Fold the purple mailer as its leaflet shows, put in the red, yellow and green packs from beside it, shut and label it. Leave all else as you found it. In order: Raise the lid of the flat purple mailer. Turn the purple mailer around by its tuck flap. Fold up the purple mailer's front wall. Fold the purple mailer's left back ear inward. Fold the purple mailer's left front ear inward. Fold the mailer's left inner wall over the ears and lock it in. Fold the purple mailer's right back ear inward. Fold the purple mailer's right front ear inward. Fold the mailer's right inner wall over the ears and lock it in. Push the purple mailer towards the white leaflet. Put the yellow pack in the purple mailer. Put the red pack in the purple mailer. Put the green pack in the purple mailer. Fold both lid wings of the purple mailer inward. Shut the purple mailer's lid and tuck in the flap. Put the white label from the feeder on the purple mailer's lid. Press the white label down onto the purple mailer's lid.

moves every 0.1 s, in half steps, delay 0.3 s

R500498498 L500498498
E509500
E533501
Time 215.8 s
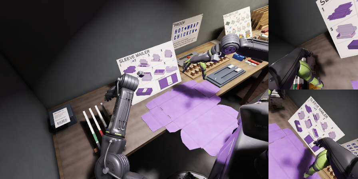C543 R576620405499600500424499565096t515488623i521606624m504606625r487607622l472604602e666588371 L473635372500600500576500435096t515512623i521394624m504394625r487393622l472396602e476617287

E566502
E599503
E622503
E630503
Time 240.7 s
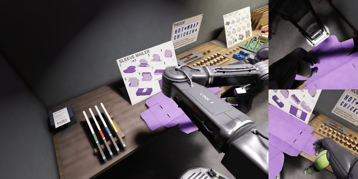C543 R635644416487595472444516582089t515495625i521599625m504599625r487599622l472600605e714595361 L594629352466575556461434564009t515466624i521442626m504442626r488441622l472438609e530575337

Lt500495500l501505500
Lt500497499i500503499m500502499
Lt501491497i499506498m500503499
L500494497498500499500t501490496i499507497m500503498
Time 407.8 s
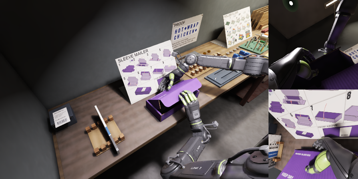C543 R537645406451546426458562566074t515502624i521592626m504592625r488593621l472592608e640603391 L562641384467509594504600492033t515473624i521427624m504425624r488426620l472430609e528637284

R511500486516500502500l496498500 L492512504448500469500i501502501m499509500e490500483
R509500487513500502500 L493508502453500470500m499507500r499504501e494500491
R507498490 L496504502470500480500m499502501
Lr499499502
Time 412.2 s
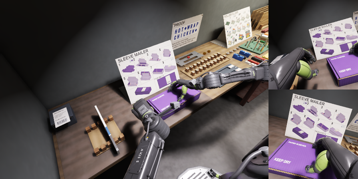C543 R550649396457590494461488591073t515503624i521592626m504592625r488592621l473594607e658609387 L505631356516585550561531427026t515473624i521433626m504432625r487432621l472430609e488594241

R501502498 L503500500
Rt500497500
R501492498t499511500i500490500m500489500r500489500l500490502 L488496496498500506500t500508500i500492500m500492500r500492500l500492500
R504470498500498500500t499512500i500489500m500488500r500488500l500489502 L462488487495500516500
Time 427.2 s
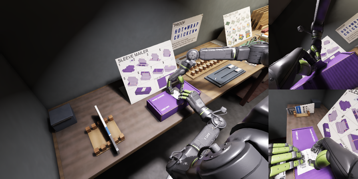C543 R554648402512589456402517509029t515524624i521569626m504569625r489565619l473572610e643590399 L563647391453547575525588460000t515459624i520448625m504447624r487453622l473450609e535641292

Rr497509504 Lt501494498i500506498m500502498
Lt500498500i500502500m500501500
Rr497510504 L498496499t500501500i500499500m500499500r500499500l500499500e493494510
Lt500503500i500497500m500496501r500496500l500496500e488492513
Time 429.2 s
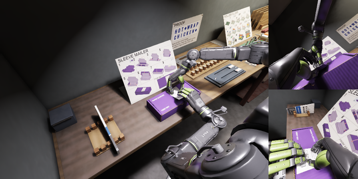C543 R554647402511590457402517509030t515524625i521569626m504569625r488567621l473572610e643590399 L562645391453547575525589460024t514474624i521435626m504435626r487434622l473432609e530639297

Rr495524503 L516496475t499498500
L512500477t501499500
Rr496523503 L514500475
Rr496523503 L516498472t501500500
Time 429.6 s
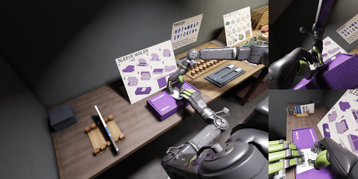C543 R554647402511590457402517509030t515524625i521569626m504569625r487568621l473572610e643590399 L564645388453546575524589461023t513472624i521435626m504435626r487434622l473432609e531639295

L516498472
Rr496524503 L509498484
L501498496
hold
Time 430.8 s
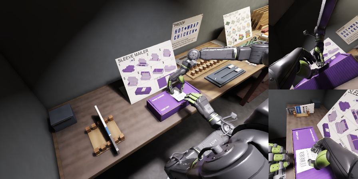C543 R554647402511590457402517509030t515524625i521569626m504569625r488569621l473572610e643590399 L568645380453547575524589460022t515472625i521435626m504435626r487434622l473432609e533641291

hold
hold
R501510498 L492498497
R502498497 L486494492498500499500
R502496497r496524502 L479492484497500498500
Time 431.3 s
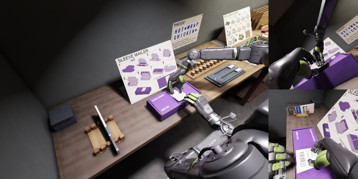C543 R554647402511590457402517509030t515524625i521569626m504569625r487569621l473572610e643590399 L568645381453547575525589460022t515472625i521435626m504435626r487434622l473432609e532641291

R503504492 L474492481497500498500
R505512486r498516500 L472490477497500498500
R508522483r498514500 L470488473497500498500
R512524474r499510501 L467486470497500498500
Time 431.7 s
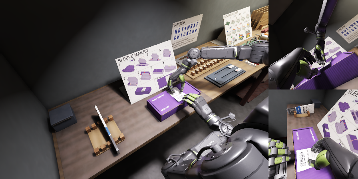C543 R555646402512589457402517509030t515524625i521569626m504569625r486580624l473572610e644589399 L564644378454549574526587459022t515472625i521435626m504435626r487434622l473432609e528641288

R519524464r499506501 L464486471497500498500
R523524460r499502502 L464486471497500498500
R526524452r501499502 L464486471495498496500
R527524450r502496502 L466486469494498498500
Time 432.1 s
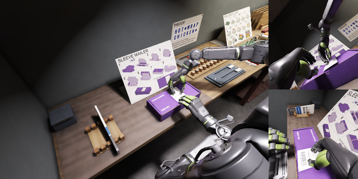C543 R556646400509591459402515511030t515524625i521569626m504569625r485586623l473572610e647589398 L557642372455551573527586456022t515472625i521435626m504435626r487434622l473432609e521642282

R529522452r502495502 L467486470496500499500
R527522453r502494501 L470488473497500498500
R528520456r501493501 L474490478
R528520456r501491501 L479492482498500499500
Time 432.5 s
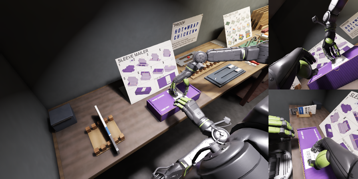C543 R560646393509591459402514511030t515524625i521569626m504569625r486584623l473572610e653589397 L550639366455555571529583453022t515472625i521435626m504435626r487434622l473432609e515641276

R528518459r500490500 L482492484498500499500
R525516466r500489500 L488494489
R516514482r499492499 L495496494
Rr499493499
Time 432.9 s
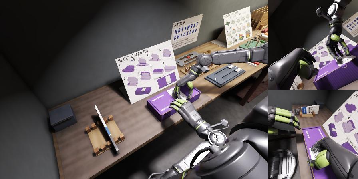C543 R563647386510590458402515510030t515524625i521569626m504569625r488576624l473572610e657589395 L545638362457557570530582452022t515472625i521435626m504435626r487434622l473432609e510640272

Rr499495498
Rr499497499
Rr499500500
Rr499502501 L502498497
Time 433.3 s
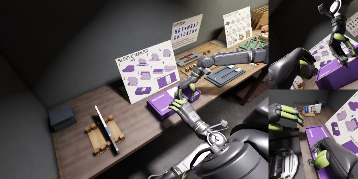C543 R565648385511589457402517509030t515524625i521569626m504569625r488566621l473572610e657590395 L544637362456557570530582452022t515472625i521435626m504435626r487434622l473432609e510640271

Rr498503501 L505496496
Rr498504501 Le498498506
Rr499505502
Rr499505502
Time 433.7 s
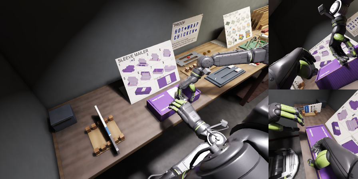C543 R565648384512589456402518509030t515524625i521569626m504569625r488565620l473572610e657590395 L545637361456557570530582452022t515472625i521435626m504435626r487434622l473432609e510640271

Rr499505502 L500500497
R504502498t500496500i500504500m500504500r499510502l500504500 Lt500504500i500496500m500496500r500496500l500496500
R504476498t500490500i500510500m500510500r499515502l500510500 Lt500514500i500486500m500487500r500486500l500487500
R503446502r499517502e505472506 Lm500487500
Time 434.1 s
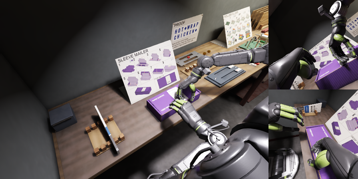C543 R565648384512589456402518509030t515524625i521569626m504569625r487566620l473572610e657590395 L545637361456557570530582452022t515472625i521435626m504435626r487434622l473432609e510639272

R516428525r500511500 Ll500491500
R535426551r501501500
R549436571
R555446581r501497500
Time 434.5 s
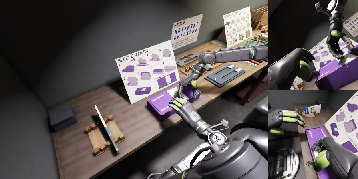C543 R567639387513589456402518509048t515515625i521578626m504579625r486583622l473581610e659585396 L545637362456557570530582452048t515485625i521421626m504422626r487421622l473419609e510639272

R549456574
R539464559
R522480531
R506492509
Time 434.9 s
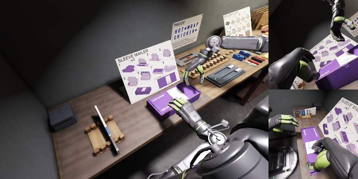C543 R578627403512589456402518509050t515514625i521579626m504579625r488581622l473582610e665580395 L545637361456557570530582452050t515486625i521421626m504421626r487420622l472418610e510639272

hold
hold
hold
hold
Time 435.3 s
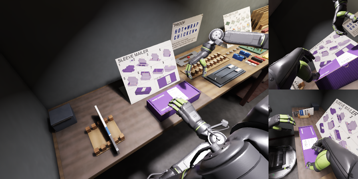C543 R581625407513589456402518509050t515514625i521579626m504579625r488580622l473582610e666579395 L545637361456557570530582452050t515486625i521421626m504421626r487420622l472418610e510639272

R498498496
R496496495
hold
hold
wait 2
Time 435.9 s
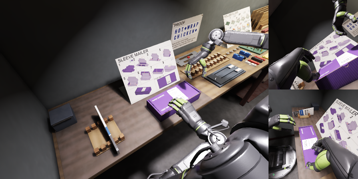C543 R581625407513589456402518509050t515514625i521579626m504579625r488580622l473582610e665579395 L545637361456557570530582452050t515486625i521421626m504421626r487420622l472418610e510639272

hold
hold
hold
hold
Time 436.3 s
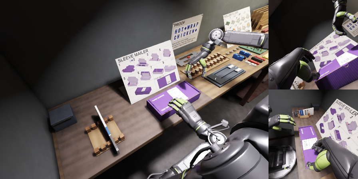C543 R581625407513589456402518509050t515514625i521579626m504579625r488580622l473582610e665579395 L545637361456557570530582452050t515486625i521421626m504421626r487420622l472418610e510639272

hold
hold
hold
hold
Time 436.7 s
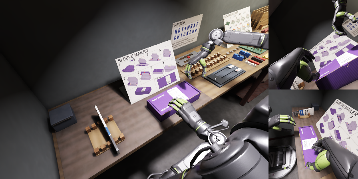C543 R581625407513589456402518509050t515514625i521579626m504579625r488580622l473582610e665579395 L545637361456557570530582452050t515486625i521421626m504421626r487420622l472418610e510639272

done
